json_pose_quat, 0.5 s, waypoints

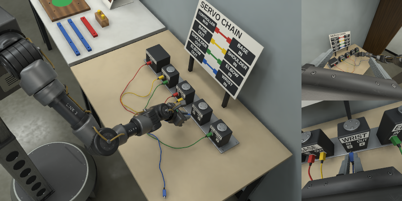R 567 -588 60, 73 -22 -65, -28 -96 0, 13. L 401 38 653, 41 -87 -29, -91 -41 -5, 110. Camera -145 -1010 1199, 46 42 -78, 68 -73 0
{"right": {"position": [0.567, -0.588, 0.060], "rotation": [0.060, 0.898, -0.131, 0.417], "gripper": 0.013}, "left": {"position": [0.401, 0.038, 0.653], "rotation": [0.304, 0.666, -0.449, 0.512], "gripper": 0.110}}

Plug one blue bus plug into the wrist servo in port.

{"right": {"position": [0.575, -0.588, 0.060], "rotation": [0.060, 0.898, -0.129, 0.417], "gripper": 0.000}}
